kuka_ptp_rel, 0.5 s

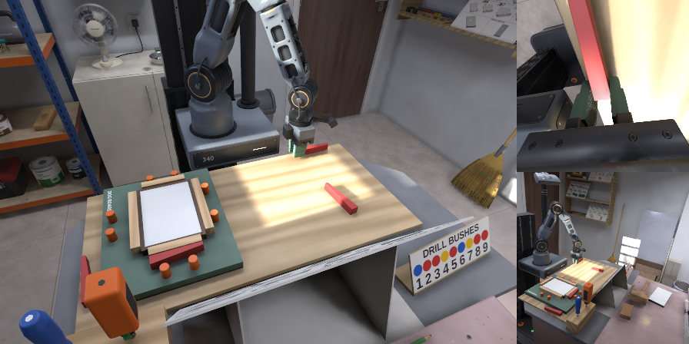R joints -48 15 139 0 25 -41, 257 220 884, 0 0 -100, 100 -2 0, 20. Torso joints 505. Base. Camera 932 -168 1420, -72 28 -63, 35 94 1

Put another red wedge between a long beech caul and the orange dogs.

PTP_REL {A1 7.94, A2 -16.46, A3 3.94, A4 -0.53, A5 12.72, A6 1.43}
GRIP(13.8)
